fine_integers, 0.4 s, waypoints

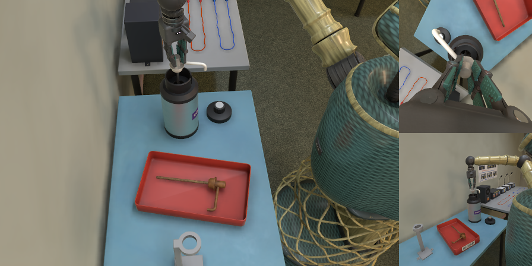R 668 -236 369, -1 -1 -100, 91 42 -1, 22. Camera 631 687 1198, -2 -59 -81, -100 4 0
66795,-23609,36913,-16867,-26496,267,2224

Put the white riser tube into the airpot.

66758,-23619,31493,-16858,-26483,241,0
